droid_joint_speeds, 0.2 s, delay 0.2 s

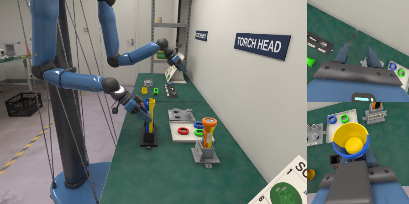R joints -5 -21 108 15 -41 -20, 462 -148 129, 71 22 -66, 30 -95 0, 43. L joints 11 -1 117 -17 -77 -158, 531 364 257, 55 39 -74, 58 -82 0, 53. Torso joints 816. Base. Camera 702 -914 511, -26 90 -36, 96 28 2

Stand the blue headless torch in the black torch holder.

[0.00, 0.05, -0.31, 0.09, 0.25, -0.11, 0.65, 0.00, 0.00, 0.00, 0.00, 0.00, 0.00, 0.44, 0.000, 0.000, 0.000, 0.00]
